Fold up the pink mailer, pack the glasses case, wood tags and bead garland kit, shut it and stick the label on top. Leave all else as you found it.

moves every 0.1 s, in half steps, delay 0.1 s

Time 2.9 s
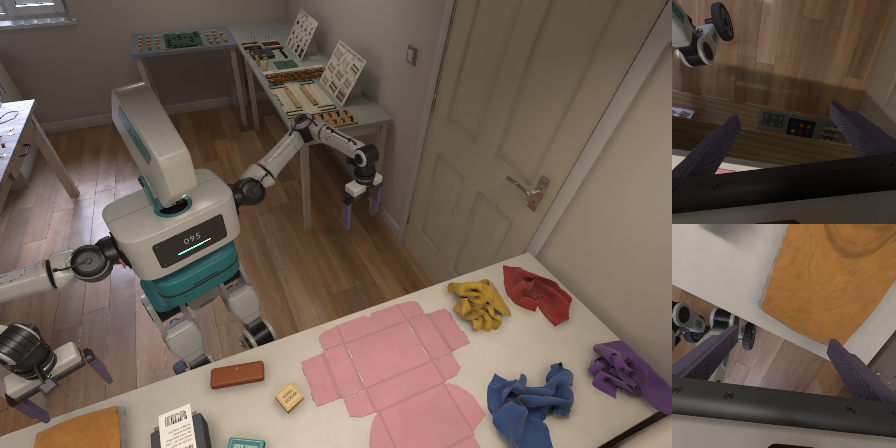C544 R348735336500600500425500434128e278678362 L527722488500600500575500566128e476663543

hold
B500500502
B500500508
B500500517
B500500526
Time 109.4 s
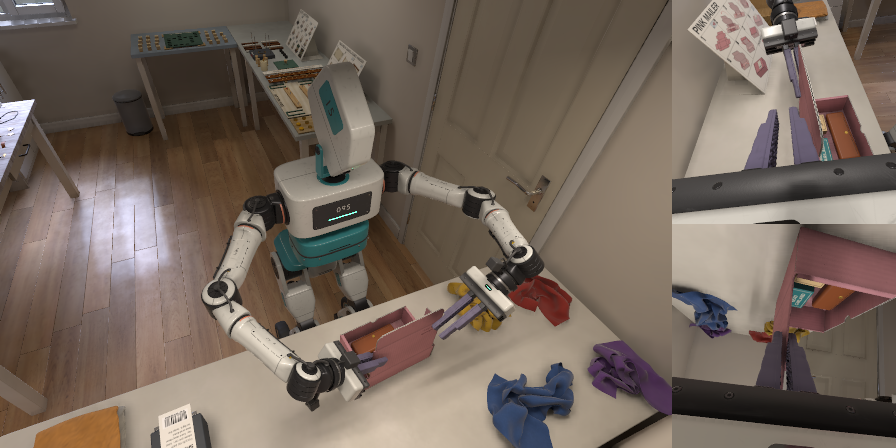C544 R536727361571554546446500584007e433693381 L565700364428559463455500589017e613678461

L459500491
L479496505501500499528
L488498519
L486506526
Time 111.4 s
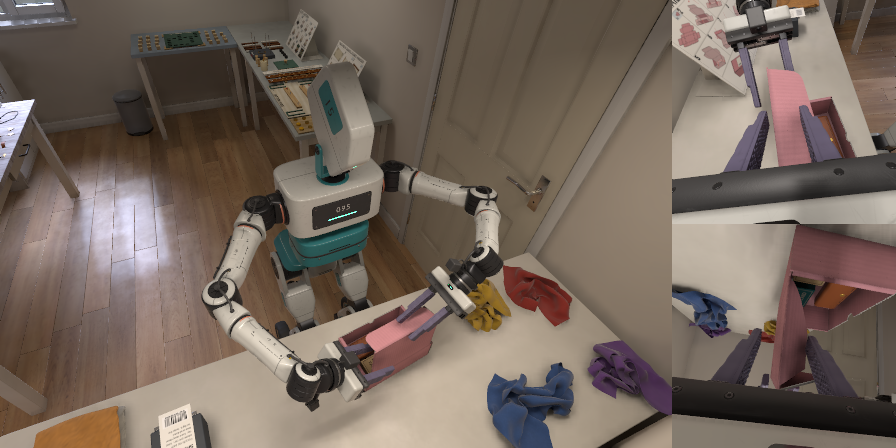C544 R536727361571554546446500584064e434693381 L549711372429561465455500589045e618681467

R457486481512522481500
R447492477507510490470
R451508470
R457526461500500500500
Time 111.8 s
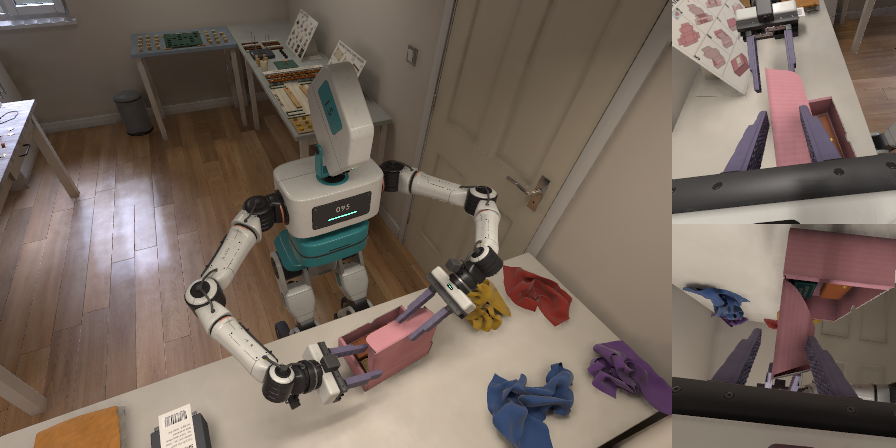C544 R528724357581543540456499590064e421697385 L549711372430562465455500589045e618681467

R471526467 L503506497
hold
R500502497
hold
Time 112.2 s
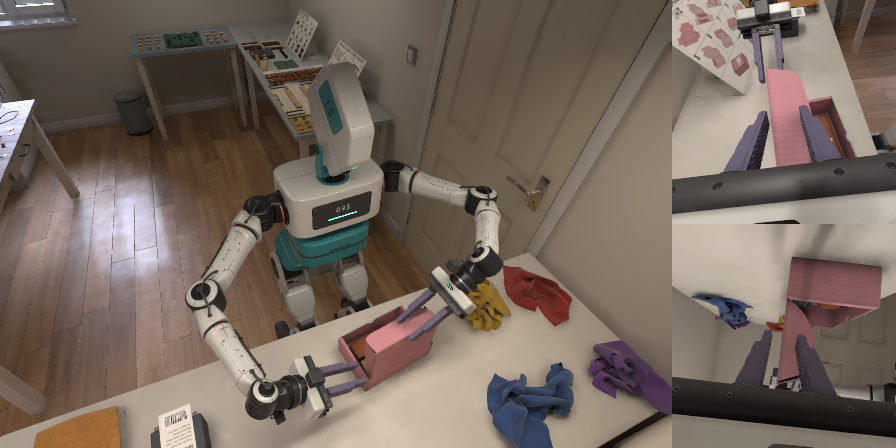C544 R521729351581542540456499590034e422699384 L549711372430562465455500589045e618681467

hold
hold
R511526480499494501474 L500508503499494499500
R522550463499488504500 L497510509497488497500e515490525
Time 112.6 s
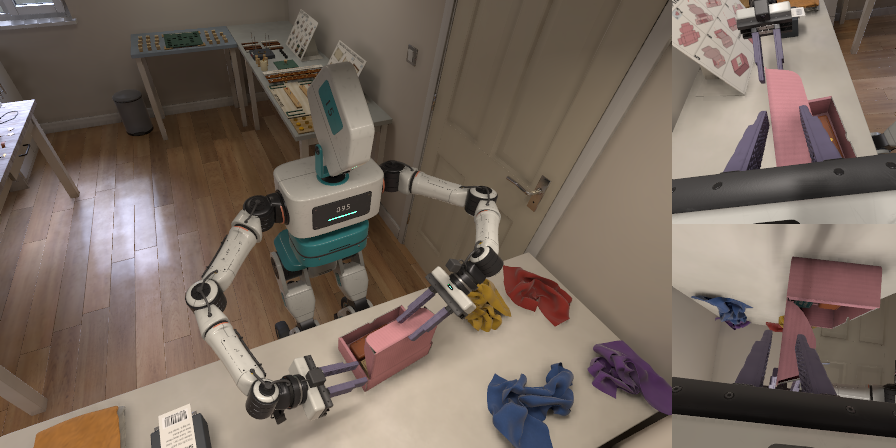C544 R521729351581543540456499590034e422698384 L549711372430562464455500589045e618681467

R538566472499486504466 L493512513497488497500e516490529
R562576501497488506500 L489514520494494497500e516496529
R583580532496488507500 L485520527491498495500
R595572554496488504500 L484526532491500492500
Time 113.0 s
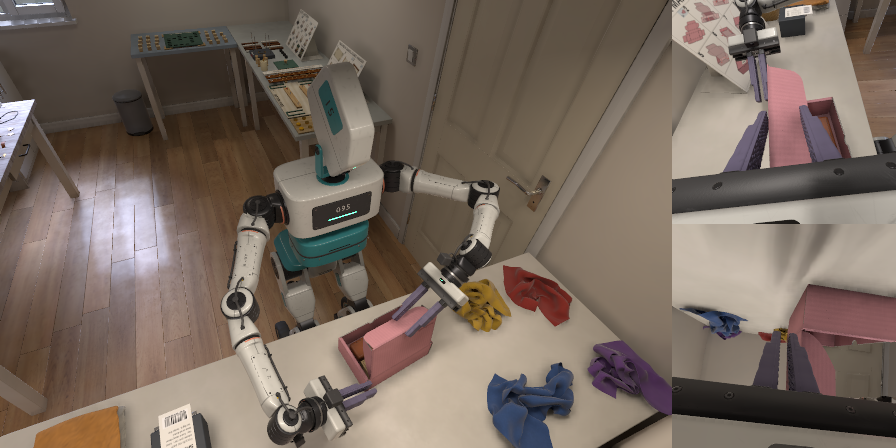C544 R534746349574546549446499584000e448704382 L547714377434561456449505586045e622680474

R588554562499490501500 L482532533491500492500
R568534562500494500500e513514504 L482538533490500493500
R544518550 L484542532490500493500
R519506526 L485544530488500492497
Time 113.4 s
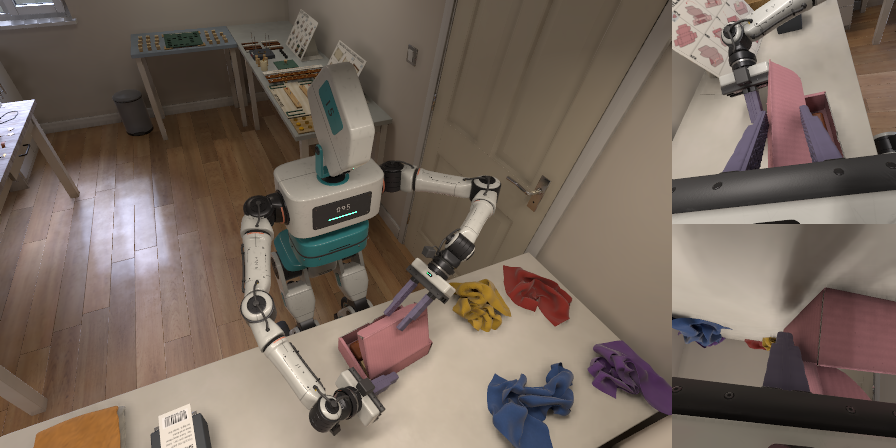C544 R549754361571547552441499581000e454708383 L543718383436560452449514585046e624680479

R504502504 L486548526490500490500
L491550521491500492500
L493550519491500492496
L495550514493500490500
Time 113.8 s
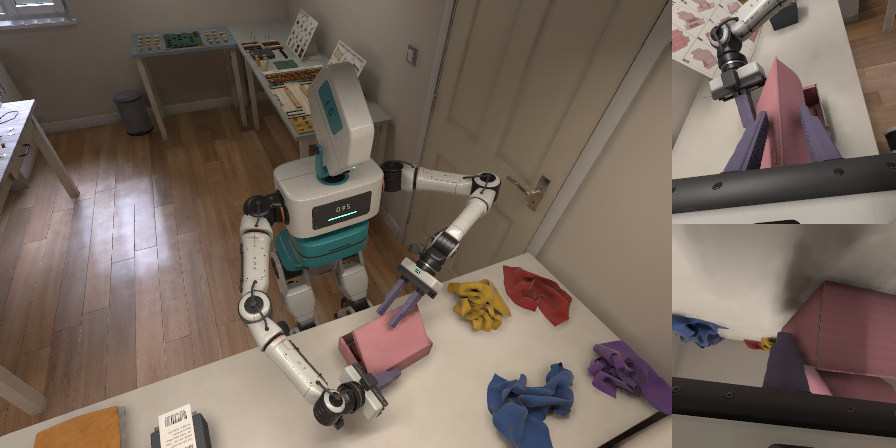C544 R550754363572547552442499581000e452708383 L539726389439559447450524583045e626681484

L497548509493500490509e500496500
L500546506493498493490
L502542504493498493509
L500540503494498494500
